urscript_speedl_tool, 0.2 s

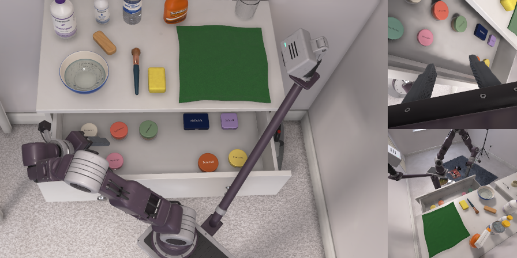R -131 1314 568, 50 78 38, 56 -63 54, 61. Camera 2328, 10 89 44, 99 -11 0

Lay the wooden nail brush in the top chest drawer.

speedl(in_tool([0.172, 0.150, 0.010, 0.34, 0.23, 0.16]), a=5)
rq_move(113)
